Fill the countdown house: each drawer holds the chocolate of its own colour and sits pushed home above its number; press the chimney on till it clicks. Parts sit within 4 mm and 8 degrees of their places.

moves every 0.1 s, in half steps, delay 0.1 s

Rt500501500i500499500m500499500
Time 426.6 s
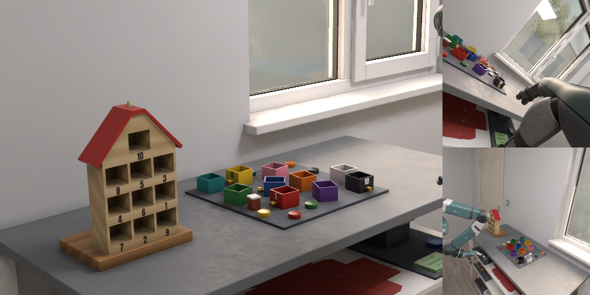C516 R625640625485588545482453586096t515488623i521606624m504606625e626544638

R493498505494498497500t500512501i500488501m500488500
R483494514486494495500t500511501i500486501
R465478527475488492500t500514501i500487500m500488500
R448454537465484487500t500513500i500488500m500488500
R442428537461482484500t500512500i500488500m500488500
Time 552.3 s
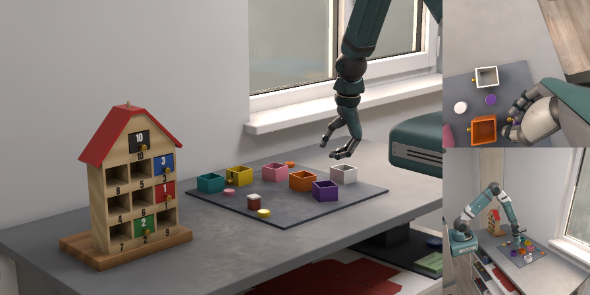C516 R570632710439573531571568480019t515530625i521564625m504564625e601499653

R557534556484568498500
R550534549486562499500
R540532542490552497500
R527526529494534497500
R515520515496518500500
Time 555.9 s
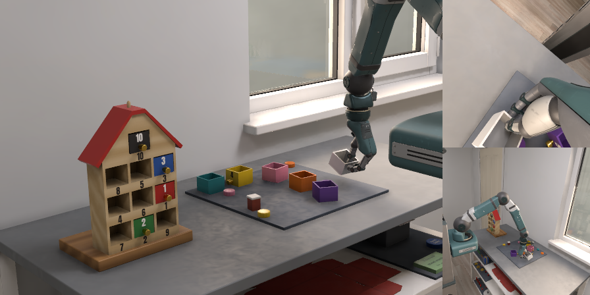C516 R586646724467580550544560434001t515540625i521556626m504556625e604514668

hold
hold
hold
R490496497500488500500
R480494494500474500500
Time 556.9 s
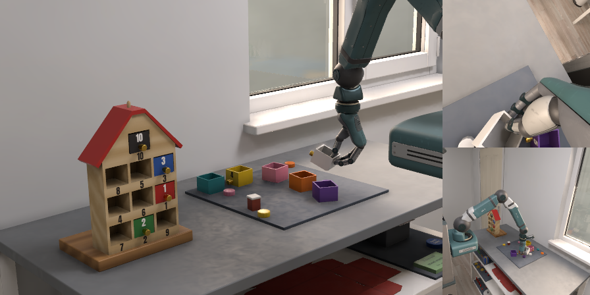C516 R572641720444580523574561471001t515540625i521556626m504556625e600511664

R439490488502424500500
R437490488502424500500
R437492488502424500500
R435496490502424500500
R433498490502422500500
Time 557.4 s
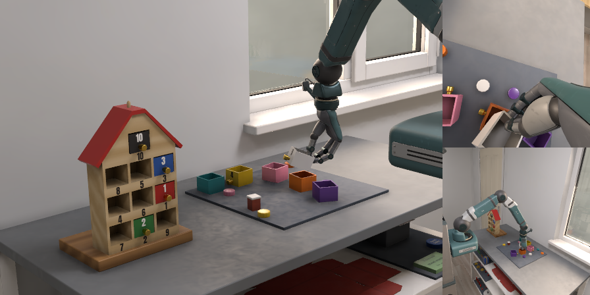C516 R556639716441580485576560522001t515540625i521556626m504556625e595513663

R433502490502422500500
R431506489502422500500
R431514487502422500500
R431520485502420500500
R429524485502422500500
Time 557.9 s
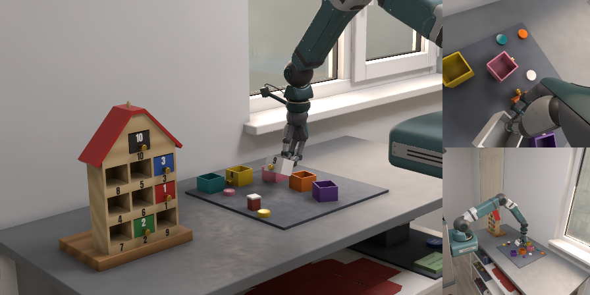C516 R537642711471581448536559572001t515540625i521556626m504555625e583523663

R431530483502426500500
R443534487502436500500
R459536490502452500500
R476532494502472500500
R490526497502488500500t501503499i500498499m500499500
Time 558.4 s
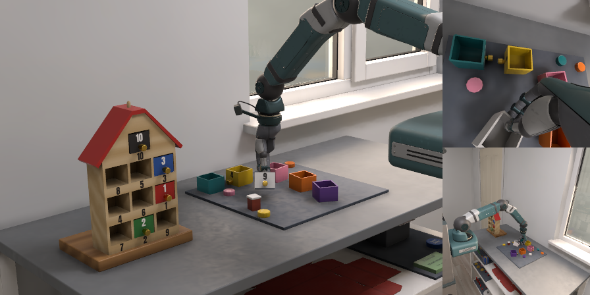C516 R524650708501581442496558581001t515540625i521556626m504555625e575536663

R498516500t500501500i500499500m500499500
R500506500t500499500i500501500m500501500
R500502500t500497500i500503500m500503500
Rt500495500i500505500m500506500
Rt500486499i500513500m500512500
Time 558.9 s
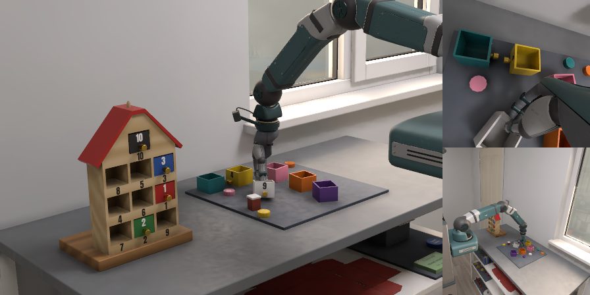C516 R524653708501581442494558581007t515537625i522559626m504559625e574538663

Rt500488499i500509500m500508500
R500500500500500500500t500493499i500504500m500504500
Rt500499500
R502496500t500496500i500504500m500505500
R504480502t500494500i500507500m500507500
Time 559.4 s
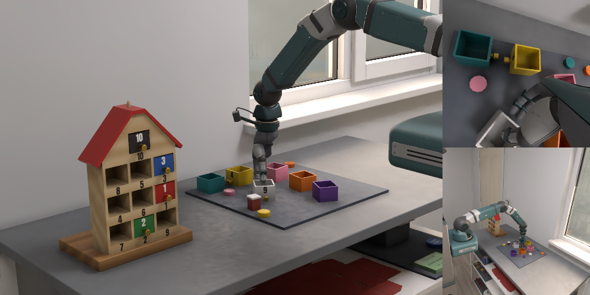C516 R524652708501581442494558581026t515526624i522567626m504567625e574538663

R511462507506502505500
R538452524519508516500
R564452540532512525500
R586466550541516530500
R595482555547518533500
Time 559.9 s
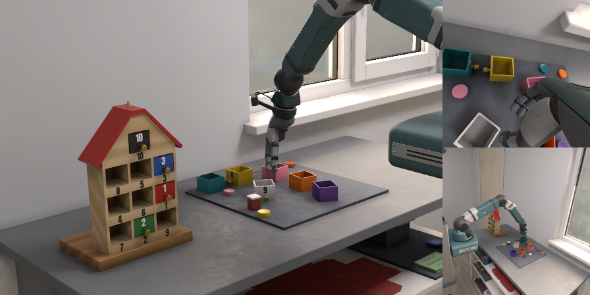C516 R536642716483591461493538592038t515521624i522574626m504573625e585519662

R597496557551518531500
R595506557551518529500
R582516550546516522500
R564522540537512516500
R542524526523508510500
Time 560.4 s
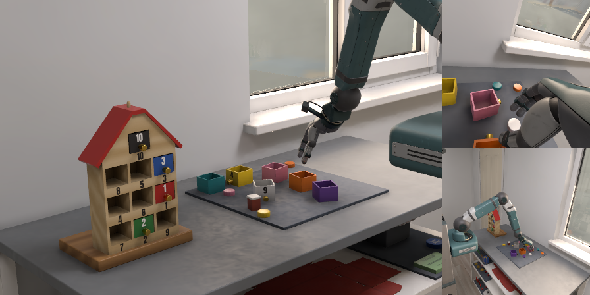C516 R556643730460591503503498600038t515521624i522574626m504573625e595516666

R521522512512504505500
R510514505
R504506502502500500500
hold
hold
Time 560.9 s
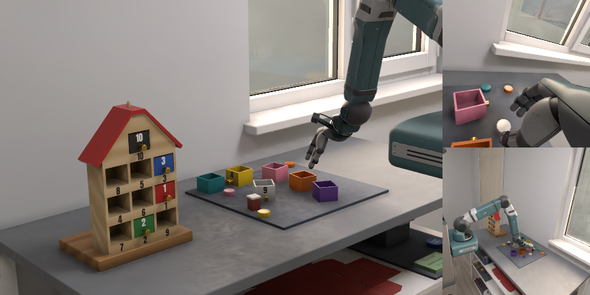C516 R560647733457589512506490599038t515521624i522574626m504573625e597522670

R489496511
R480496520500498500500
R480510520
R485526515
R491540509
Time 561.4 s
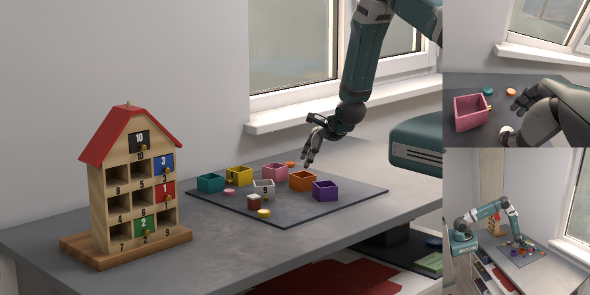C516 R556649737457589511504490599038t515521624i522574626m504573625e595525671

R496546502500500500500
R500538500
R500524500t500506500i500494500m500495500
R502512500
Ri500494500m500495500
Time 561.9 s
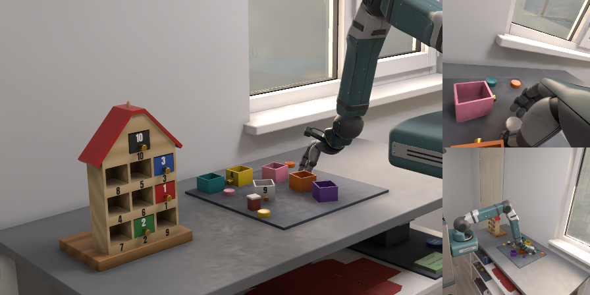C516 R555657737457589511504490599030t515524624i522569626m504570625e594533674

Rt500501500i500498500m500499500
Rt500504499i499496499m500498499
Rt501505499i499496499
R500496500
R500480500m500498500
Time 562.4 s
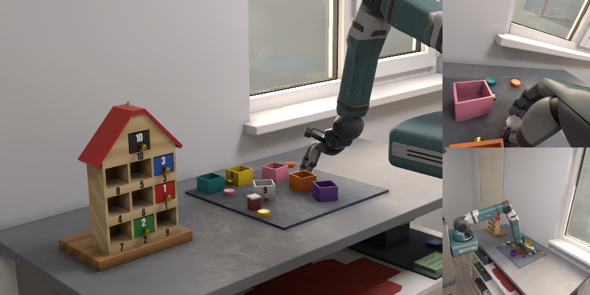C516 R555657738457589511504490599023t516528624i521564625m504568625e594533674

R498458498t500503500
R495432491500498500500i500499500
R486418483500496500500t499503499i500498499m500497499
R467434463500492500500t499504499i500498500m500496499
R449460443500486500500
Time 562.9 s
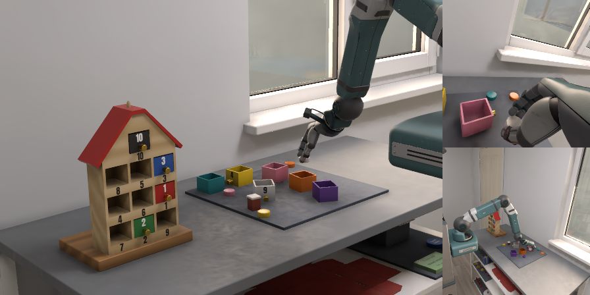C516 R553642735456589510502490599022t515528624i521563625m504568625e595521669

R431482423500482500500
R420496410498478500500
R417506404498476500500
R419510406500476500500
R429514419500478500500
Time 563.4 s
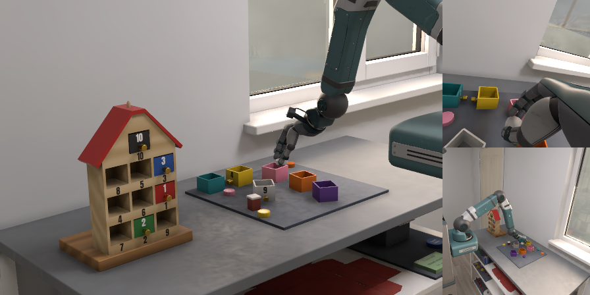C516 R532640710456590501481490598022t515528624i521562625m504568625e584515657

R442518434500484500500t499503500
R464520458498490502500
R482518480
R493510493500498500500t500502499m500498499
Ri500501500
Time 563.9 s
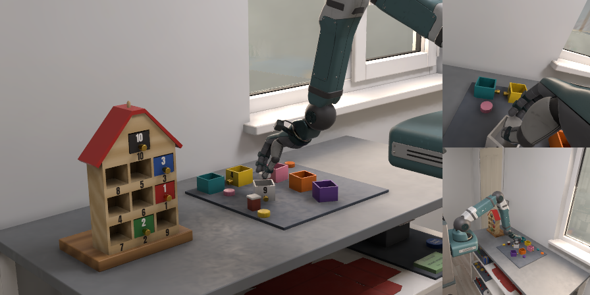C516 R524644700456590497473490596022t515528625i521562625m504567625e578518655

R498502498t500501499
Rm500498500
Rt500505500i500499500m500497500
R500506498t500505499
R500512498
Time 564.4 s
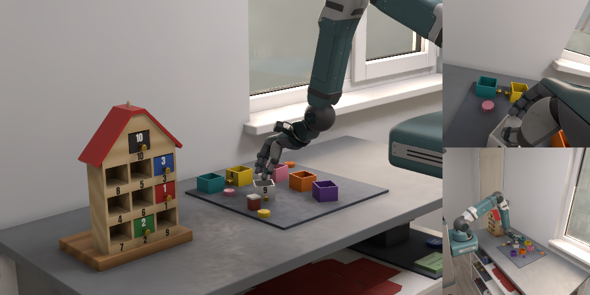C516 R524645700456590497473490596022t515528624i521562625m504568626e577519655

R500512498500500500500i500499500
R500510500t500502500
Rt500501500m500499500
Rt500499500i500501500m500501500
Rt500497500i500504500m500504500
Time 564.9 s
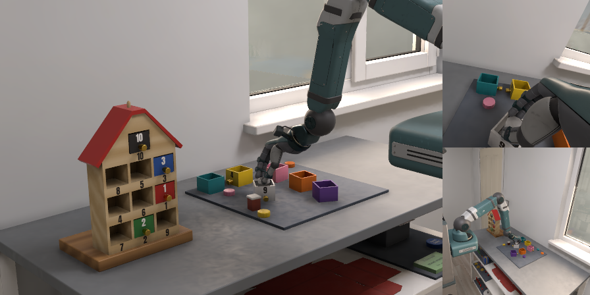C516 R524647700456590496473490596023t515528624i521562625m504568626e577520656

R500500500t500495500i500506500m500505500
Rt500493500i500509500m500506499
Rt500495500i500508500m500503499
hold
R502500500t500495500i500506500m501503500
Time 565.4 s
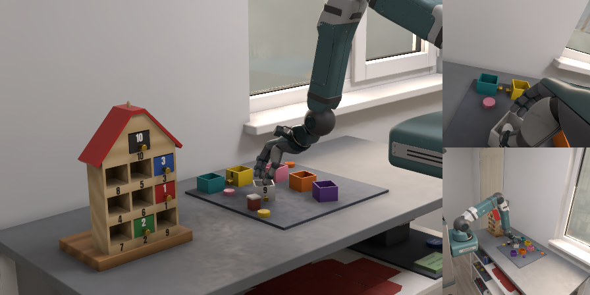C516 R524647700456590496473490596037t515521624i521572625m504574625e577520656

R512496499500502500500t500489500i500512500m501510500
R520494496
R522494496500502500500
R516496498500502500500
R508498499
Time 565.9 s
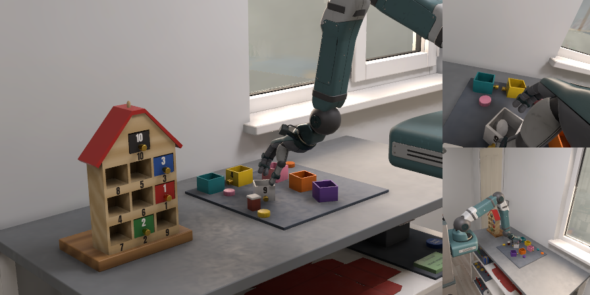C516 R528646699455590497475490596059t515510624i521584625m504584625e578519656

hold
hold
R493500513
R483498531500502500500
R474502546
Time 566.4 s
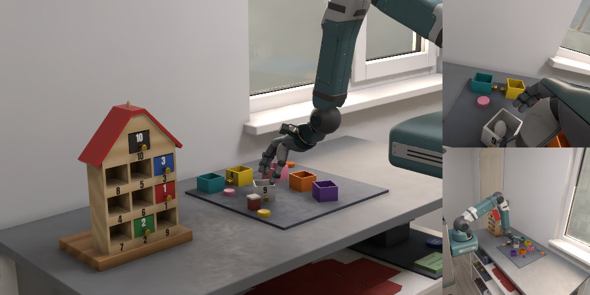C516 R527646701456590498475490596059t515510624i521584625m505584625e578519656

R469508553500502500500
R476524542
R486536525
R495534512
R500522504
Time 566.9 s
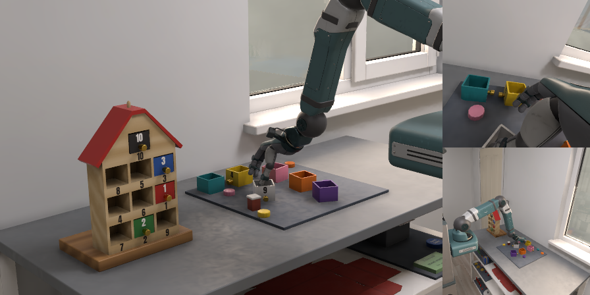C516 R521652711456590498476490597059t515510624i521584625m505584625e576528660

R502512502
hold
R502502500
hold
Rt499499500
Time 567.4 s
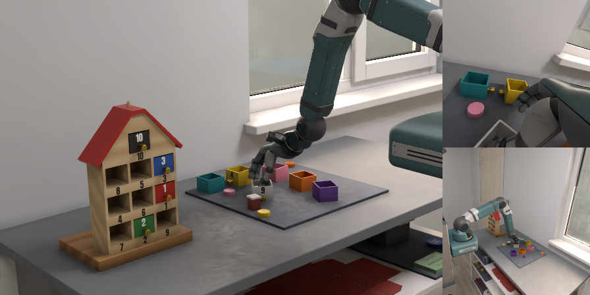C516 R521653711456590498476490597060t516510624i521584625m505584625e576529660

hold
R502502500
R506502497
R513502491
R513502491500500500500
R509502493
R504500496t498498500
